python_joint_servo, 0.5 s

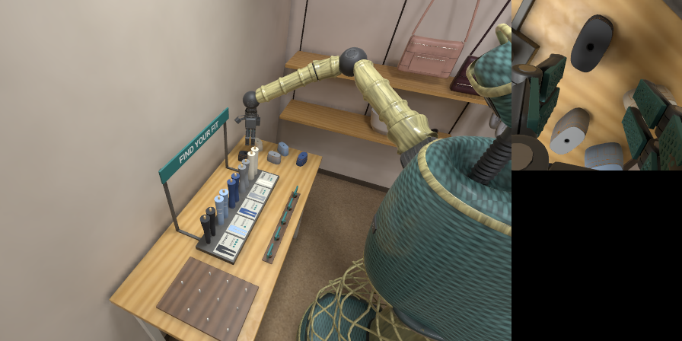R joints 121 53 31 84 -65 -61 -2, 791 -544 132, 0 1 -100, 29 -96 -1, 68. Torso joints 719. Camera 413 579 963, 21 -71 -67, -95 -32 4
arm.servo_j([2.113, 0.918, 0.544, 1.463, -1.131, -1.067, -0.034])
arm.gripper.move(0.068)
torso.move(0.719)

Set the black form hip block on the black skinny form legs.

arm.servo_j([2.003, 0.847, 0.553, 1.412, -1.109, -0.973, 0.209])
torso.move(0.718)
